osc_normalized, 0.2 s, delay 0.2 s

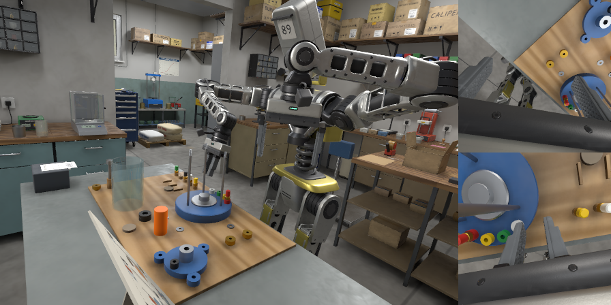R 398 -75 961, 33 7 -94, 19 -98 -1, 26. L 400 350 1152, 0 0 -100, 71 -71 0, 110. Base. Camera 793 789 1301, -47 -84 -26, -88 46 9

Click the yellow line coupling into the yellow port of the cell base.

[0.025, -0.151, -0.054, -0.006, -0.007, -0.011, 0.52, 0.000, 0.000, 0.000, 0.000, 0.000, 0.000, -1.00, 0.000, 0.000, 0.000]
